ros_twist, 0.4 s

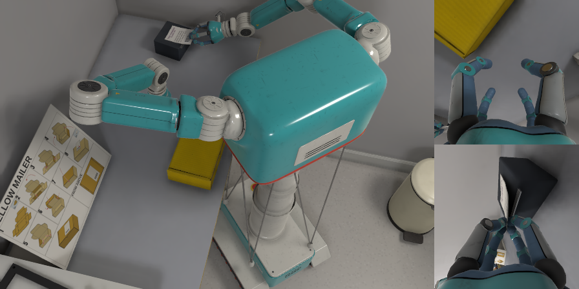R 603 35 896, 49 80 -34, -73 16 -66, 0, tips 0 -6 123, 7 0 122, 0 7 122, -7 0 124. L 323 310 928, 0 -1 -100, -70 71 -1, 67, tips 0 40 123, 40 0 123, 0 -40 123, -40 0 123. Base. Camera -577 631 2283, 44 -27 -86, -50 -87 2

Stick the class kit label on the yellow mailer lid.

right_twist: {linear: {x: -0.006, y: -0.004, z: 0.079}, angular: {x: 0.00, y: 0.00, z: 0.00}}
right_gripper: {position: 0.000}
right_thumb: {thumb_x: 0.000, thumb_y: -0.009, thumb_z: 0.005}
right_index: {index_x: 0.013, index_y: 0.000, index_z: 0.009}
right_middle: {middle_x: -0.003, middle_y: 0.013, middle_z: 0.008}
right_ring: {ring_x: -0.012, ring_y: 0.000, ring_z: 0.007}
left_twist: {linear: {x: 0.000, y: 0.000, z: 0.000}, angular: {x: 0.00, y: 0.00, z: 0.00}}
left_gripper: {position: 0.067}
left_thumb: {thumb_x: 0.000, thumb_y: 0.000, thumb_z: 0.000}
left_index: {index_x: 0.000, index_y: 0.000, index_z: 0.000}
left_middle: {middle_x: 0.000, middle_y: 0.000, middle_z: 0.000}
left_ring: {ring_x: 0.000, ring_y: 0.000, ring_z: 0.000}
cmd_vel: {linear: {x: 0.000, y: 0.000}, angular: {z: 0.000}}
